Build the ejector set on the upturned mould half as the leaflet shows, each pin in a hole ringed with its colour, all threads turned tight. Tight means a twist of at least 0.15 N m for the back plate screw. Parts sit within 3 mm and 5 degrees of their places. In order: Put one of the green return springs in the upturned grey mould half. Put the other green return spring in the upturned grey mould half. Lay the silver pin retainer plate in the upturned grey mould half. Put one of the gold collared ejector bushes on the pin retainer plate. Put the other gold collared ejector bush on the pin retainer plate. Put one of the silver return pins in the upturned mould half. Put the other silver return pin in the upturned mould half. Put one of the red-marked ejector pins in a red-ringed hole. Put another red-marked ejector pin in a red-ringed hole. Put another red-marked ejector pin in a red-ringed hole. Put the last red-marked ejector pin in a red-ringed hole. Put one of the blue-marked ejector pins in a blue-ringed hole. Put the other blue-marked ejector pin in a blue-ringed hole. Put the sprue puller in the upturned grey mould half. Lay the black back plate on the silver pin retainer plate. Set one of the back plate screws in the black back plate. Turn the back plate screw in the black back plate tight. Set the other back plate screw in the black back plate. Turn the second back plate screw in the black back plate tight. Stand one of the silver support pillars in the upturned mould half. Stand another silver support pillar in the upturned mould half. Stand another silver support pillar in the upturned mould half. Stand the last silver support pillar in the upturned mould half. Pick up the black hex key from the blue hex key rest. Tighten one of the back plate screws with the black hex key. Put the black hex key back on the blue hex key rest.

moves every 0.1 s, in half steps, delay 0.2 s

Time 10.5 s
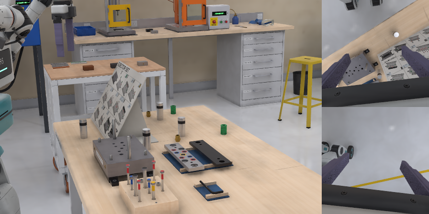C515 R382586534500600500492500400128e391530608 L411566687500600500508500600128e382515755

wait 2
R504500500500498500500
R510498498498496498500
R514496496498494496500
R520494496498492496500e504506502
R526494496496490496500e506508504
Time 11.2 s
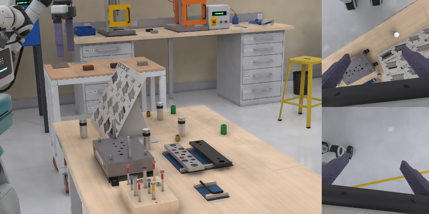C515 R384586534501600499494499400128e391530608 L411566687500600500508500600128e382515755

R534494495494488494500e504506506
R540492495494484492500e504508506
R544490495494482490500e506508506
R550488497494480490500e506508506
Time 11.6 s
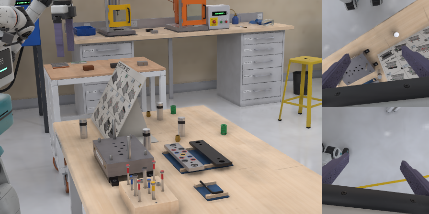C515 R390584533505600496503496400128e392531609 L411566687500600500508500600128e382515755

R558486499492476490500e506510508
R564484501492474490500e506512510
R570484505490470488500e506510510
R574484509490468486500e506512512
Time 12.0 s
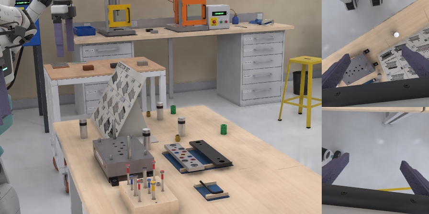C515 R402582532513599492520490402128e393533610 L411566687500600500508500600128e382515755

R580482513490466486500e508514510
R586480518490462486500e508514510
R590480526488458486500e508516512
R595480534488456486500e508518514
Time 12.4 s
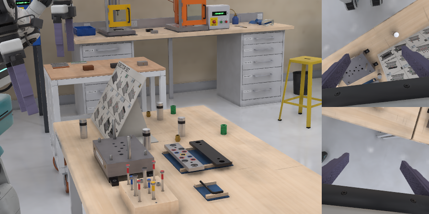C515 R420578535525596490542480412128e395536613 L411566687500600500508500600128e382515755

R599482546490452484500e508518514
R601482556490450484500e508518516
R601484564488446484500e508520516
R601486578488444482500e508522518
